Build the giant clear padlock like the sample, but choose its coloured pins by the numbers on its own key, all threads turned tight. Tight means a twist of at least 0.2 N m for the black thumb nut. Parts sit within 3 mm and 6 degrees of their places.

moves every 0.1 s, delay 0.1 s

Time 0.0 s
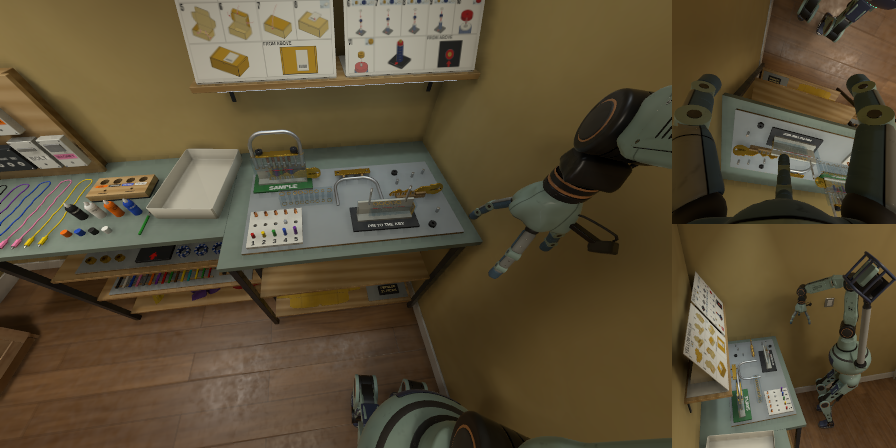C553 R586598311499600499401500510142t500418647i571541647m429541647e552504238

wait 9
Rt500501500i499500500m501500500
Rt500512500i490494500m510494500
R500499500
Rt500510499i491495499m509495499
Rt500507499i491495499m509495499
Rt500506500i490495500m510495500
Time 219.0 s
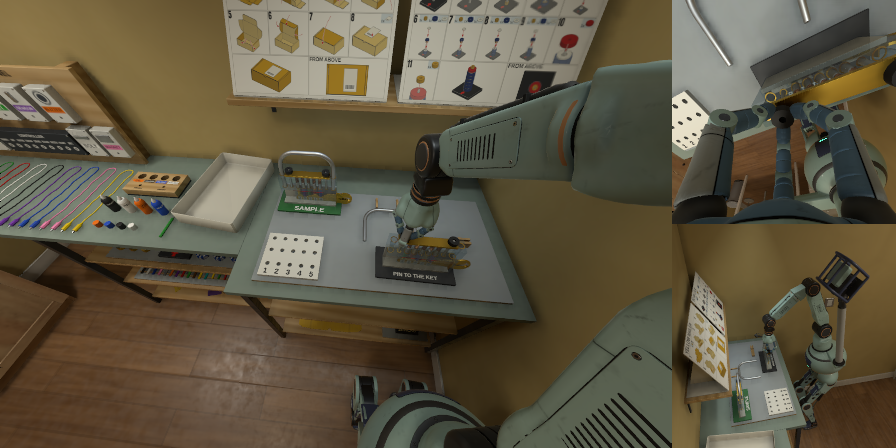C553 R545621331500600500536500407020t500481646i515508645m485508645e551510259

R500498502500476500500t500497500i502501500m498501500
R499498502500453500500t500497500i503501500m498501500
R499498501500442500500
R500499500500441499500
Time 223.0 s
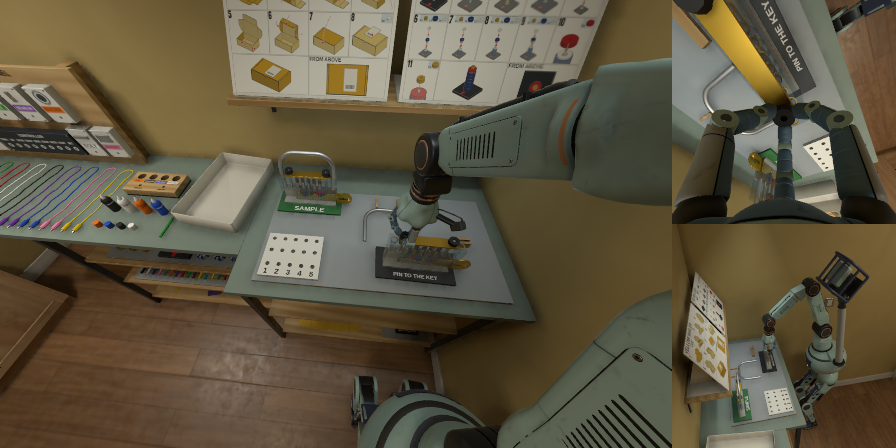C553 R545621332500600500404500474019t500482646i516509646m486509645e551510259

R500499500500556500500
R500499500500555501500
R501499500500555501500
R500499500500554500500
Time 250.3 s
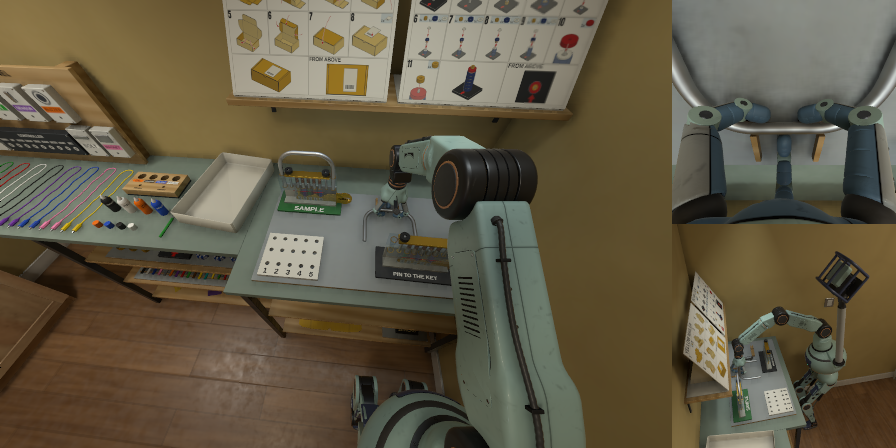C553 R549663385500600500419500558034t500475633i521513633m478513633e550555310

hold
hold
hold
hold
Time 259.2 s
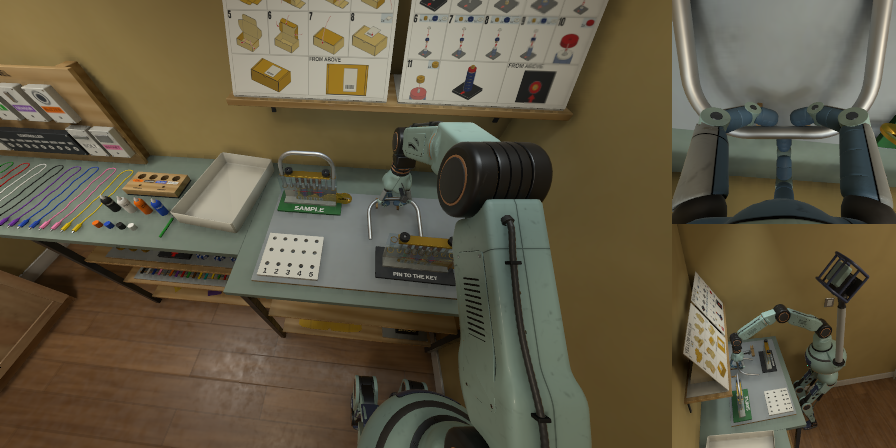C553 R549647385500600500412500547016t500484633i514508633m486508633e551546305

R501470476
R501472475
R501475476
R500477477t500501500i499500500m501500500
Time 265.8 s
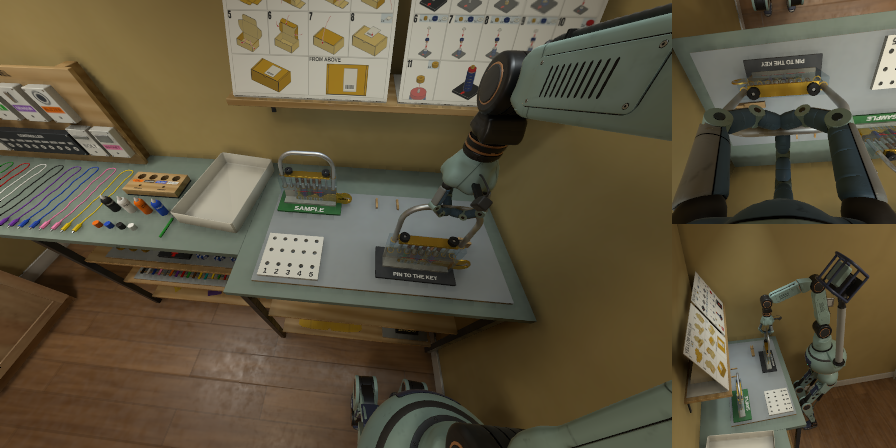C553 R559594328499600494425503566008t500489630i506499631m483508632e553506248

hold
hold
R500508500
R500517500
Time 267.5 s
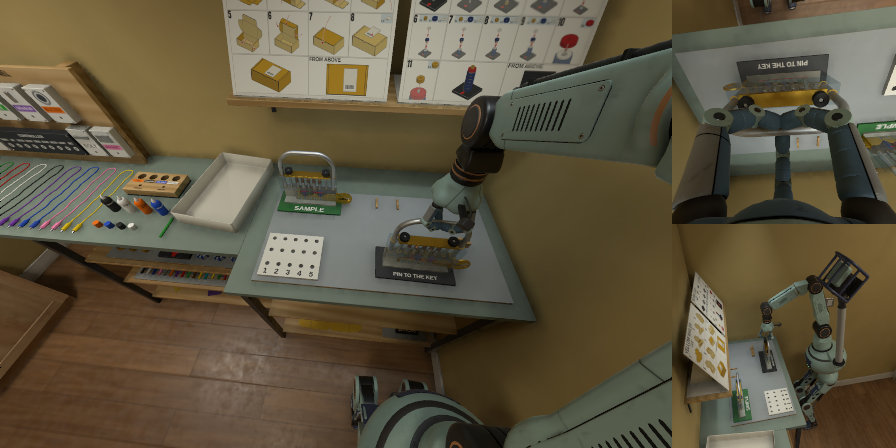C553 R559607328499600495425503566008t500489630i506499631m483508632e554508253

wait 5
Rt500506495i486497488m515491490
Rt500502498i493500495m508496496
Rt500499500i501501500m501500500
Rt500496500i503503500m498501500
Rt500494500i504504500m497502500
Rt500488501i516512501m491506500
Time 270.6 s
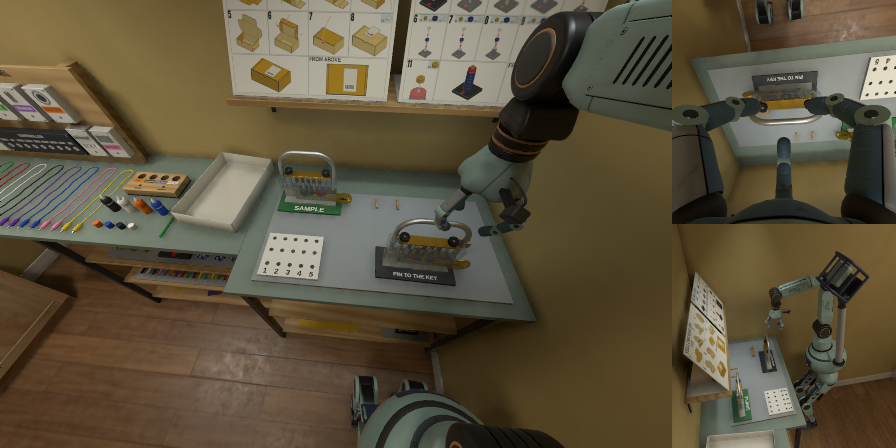C553 R558583313499600495425503566059t500462639i532518639m468519640e552504231

hold
hold
hold
hold
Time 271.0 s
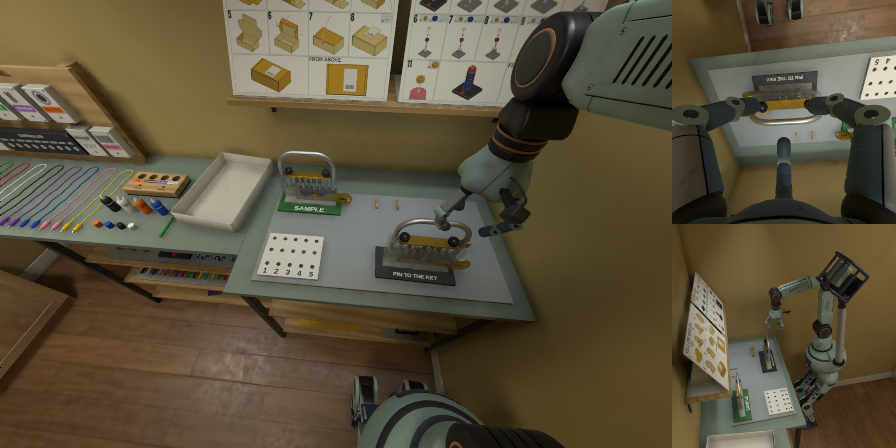C553 R558583313499600495425503566059t500462640i532518639m468519640e552504232

hold
hold
hold
hold
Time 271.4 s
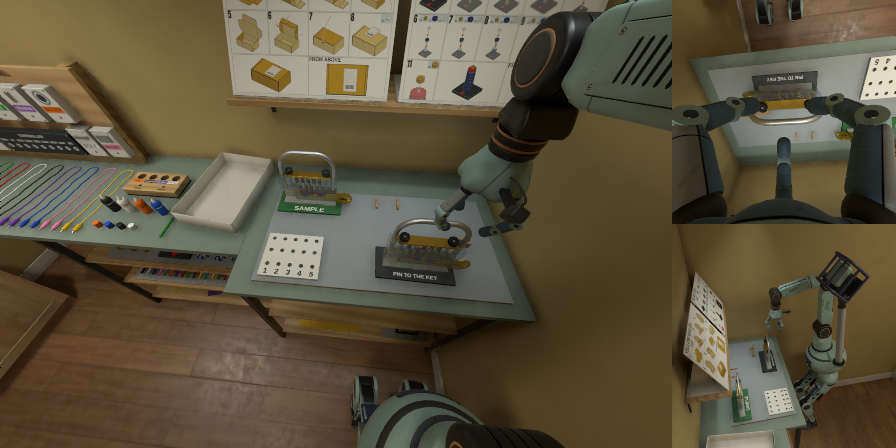C553 R558583314499600495425503566059t500462640i532518639m468519640e552504232

done
